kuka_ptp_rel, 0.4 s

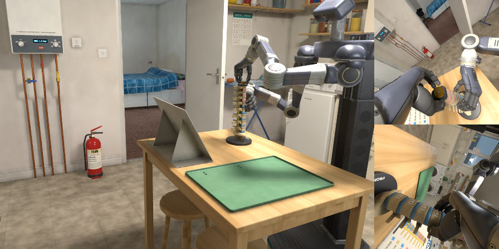R joints 86 30 -65 99 103 -97 -147, 419 -205 935, 73 58 -37, -62 78 0, 41, tips 15 18 124, 20 73 126, 4 74 126, -12 73 122, -27 72 109. L joints -11 89 -61 77 66 -85 25, 427 -199 1092, 0 0 -100, -53 85 0, 37, tips 15 -21 124, 23 -73 125, 6 -73 125, -10 -40 66, -21 -40 59. Torso joints 551. Base. Camera 822 1497 1275, -5 -97 -25, -100 5 1

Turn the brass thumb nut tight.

R: GRIP(25.9)
L: GRIP(14.0)
L: SET_thumb({thumb_x -0.5, thumb_y -10.1, thumb_z -0.4})
L: SET_index({index_x 0.0, index_y 10.1, index_z -0.4})
L: SET_middle({middle_x 0.1, middle_y 10.3, middle_z -0.2})
